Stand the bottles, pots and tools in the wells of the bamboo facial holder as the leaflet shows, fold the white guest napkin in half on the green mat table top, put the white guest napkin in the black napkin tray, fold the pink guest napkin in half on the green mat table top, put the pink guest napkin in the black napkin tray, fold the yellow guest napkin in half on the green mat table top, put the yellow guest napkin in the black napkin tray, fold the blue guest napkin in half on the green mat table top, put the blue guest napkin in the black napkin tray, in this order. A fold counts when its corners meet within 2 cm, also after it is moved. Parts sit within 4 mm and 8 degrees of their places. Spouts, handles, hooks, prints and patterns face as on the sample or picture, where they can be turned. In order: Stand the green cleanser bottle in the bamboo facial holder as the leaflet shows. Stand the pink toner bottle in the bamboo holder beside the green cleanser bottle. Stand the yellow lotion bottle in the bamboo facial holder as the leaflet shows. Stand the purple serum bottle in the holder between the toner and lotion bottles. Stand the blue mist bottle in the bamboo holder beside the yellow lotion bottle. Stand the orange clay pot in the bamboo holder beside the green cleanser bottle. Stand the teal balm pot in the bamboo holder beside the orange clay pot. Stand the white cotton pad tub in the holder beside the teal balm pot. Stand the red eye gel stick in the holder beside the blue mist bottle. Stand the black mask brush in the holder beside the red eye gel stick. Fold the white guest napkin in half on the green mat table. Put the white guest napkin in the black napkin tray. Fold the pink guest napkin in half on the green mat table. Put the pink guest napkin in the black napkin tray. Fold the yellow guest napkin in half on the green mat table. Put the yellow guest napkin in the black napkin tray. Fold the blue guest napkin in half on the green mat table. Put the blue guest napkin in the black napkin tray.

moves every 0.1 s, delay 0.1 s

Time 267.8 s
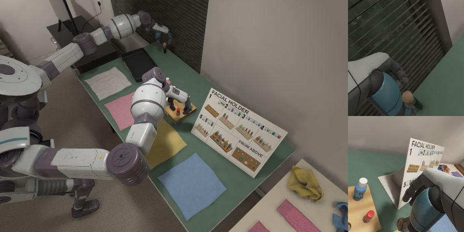C553 R504721433502600496598497483042t522527653i530589654m506589654e457663324 L481740615508600502403508475056t521480653i530403655m506403655e355696551

R501497464501483501500 L500509500
R501496465501483501500 L501508500
R501496465501483502500 L500508500
R500496465501482502500 L500507500
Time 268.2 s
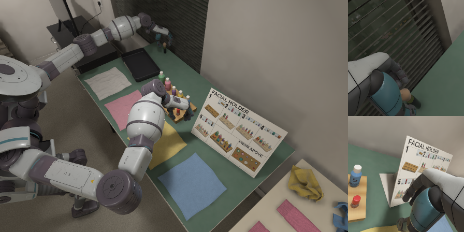C553 R504719417502600498599498510042t522527653i530589654m506589654e450669298 L481743615508600502403508475056t521480653i530403655m506403655e355699550

R500496464501482501500 L500508500
R500496464501483501500 L500509500
R501496465501483501500e477509460 L500509500
R501496466501483501500e477507464 L500509500
